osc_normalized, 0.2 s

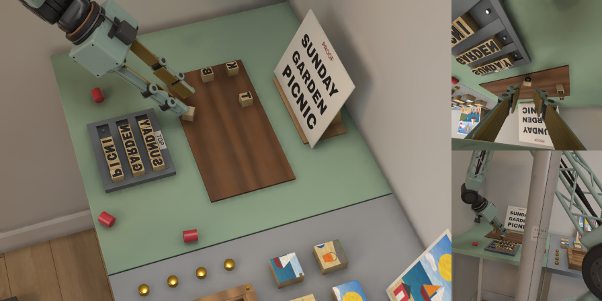R 650 475 65, 61 -36 -71, 51 86 0, 37. Camera 397 -495 1274, 20 55 -81, 94 -33 1

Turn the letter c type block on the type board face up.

[0.000, 0.002, -0.089, 0.000, 0.000, 0.000, 0.58]
